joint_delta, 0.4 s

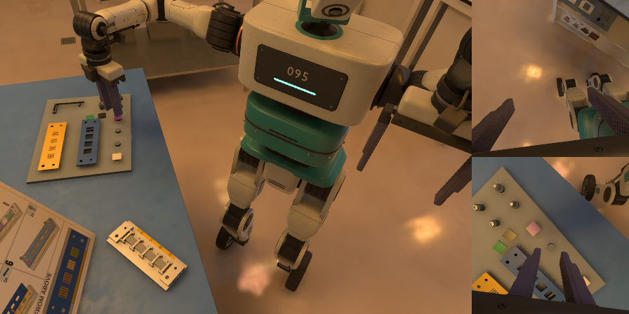R joints 114 114 -106 122 -95 100 15, 248 -507 100, 0 1 -100, 11 99 1, 34. L joints -1 124 40 128 -41 94 -128, 263 264 316, 0 0 -100, 0 -100 0, 128. Torso joints 392. Base. Camera 737 162 745, -61 -30 -74, -51 86 7

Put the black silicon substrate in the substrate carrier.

R490534483369455460628500 L500500500499500501500500 T499 B500500500
